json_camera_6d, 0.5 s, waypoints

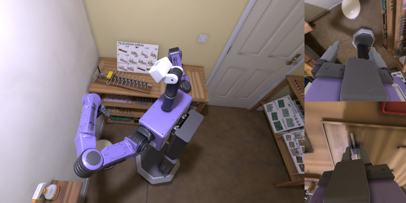R 189 -326 1676, -5 55 83, 98 -12 15, 29. L -337 112 998, -5 55 83, 59 -65 47, 94. Base. Camera 1233, 6 -55 -83
{"right": {"position": [0.189, -0.326, 1.676], "rotation": [-0.183, -0.824, 0.537, 0.982, -0.124, 0.146], "gripper": 0.029}, "left": {"position": [-0.337, 0.112, 0.998], "rotation": [-0.802, -0.520, 0.294, 0.594, -0.651, 0.472], "gripper": 0.094}, "base": [0.000, 0.000, 0.000]}

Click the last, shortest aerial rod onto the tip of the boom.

{"right": {"position": [0.189, -0.326, 1.676], "rotation": [-0.184, -0.821, 0.541, 0.981, -0.120, 0.152], "gripper": 0.000}, "left": {"position": [-0.337, 0.112, 0.998], "rotation": [-0.802, -0.520, 0.294, 0.594, -0.651, 0.472], "gripper": 0.094}, "base": [0.000, 0.000, 0.000]}
